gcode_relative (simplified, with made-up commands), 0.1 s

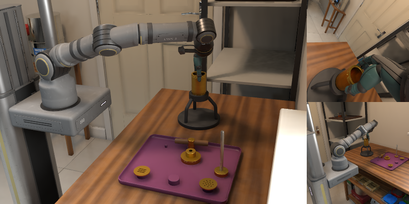R 546 194 186, 0 0 -100, -33 94 0, 59, tips 13 3 105, 18 75 106, 4 74 105. Base. Camera 856 -967 636, -36 84 -42, 93 37 -5

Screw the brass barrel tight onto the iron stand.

G91 G1 X-0.4 Y-0.3 Z-0.1 A0.0 B0.0 C-0.2 S51.2
M100 (thumb) 0.0 1.1 0.0
M100 (index) 0.0 -1.0 0.0
M100 (middle) 0.0 -1.2 0.0
